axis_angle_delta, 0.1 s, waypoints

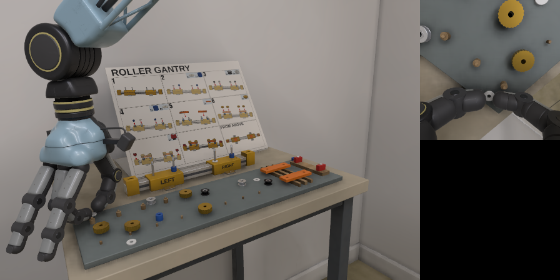R 922 -182 17, 0 0 -100, 19 98 0, 8, tips 0 -17 158, 30 121 160, 0 14 160, -30 121 160. Camera 618 261 272, 18 -95 -26, -98 -17 -5

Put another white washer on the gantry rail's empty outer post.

position: -3.5 -9.4 5.1; rotation: -0.09 -1.00 -0.03 0.1; gripper: 0.0; thumb: 0.0 0.2 -0.1; index: 0.0 -0.9 0.7; middle: 0.0 -0.4 -0.1; ring: 0.0 -0.9 0.7
